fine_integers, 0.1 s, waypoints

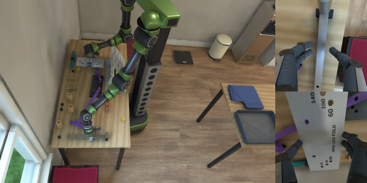R 362 -237 902, 1 2 -100, 29 96 2, 98, tips 0 -57 146, 12 59 147, -12 59 147. L 474 484 857, -25 -1 -97, 26 96 -8, 42, tips 0 30 145, 12 -29 147, -12 -29 147. Base. Camera 579 1161 2446, -29 -51 -81, -94 31 15
36157,-23747,90227,4535,30996,264,9824,0,-5662,14569,1151,5876,14700,-1151,5868,14676,47377,48419,85694,-3895,-28619,704,4201,0,2999,14547,1151,-2895,14674,-1152,-2928,14671,0,0,0

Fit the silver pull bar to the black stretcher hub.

36192,-23715,90403,4395,30992,205,8326,0,-1714,14175,1151,2591,14606,-1152,2483,14581,47338,48444,83973,-3693,-28674,763,3534,0,2611,14546,1152,-2506,14674,-1151,-2539,14671,-3,36,1
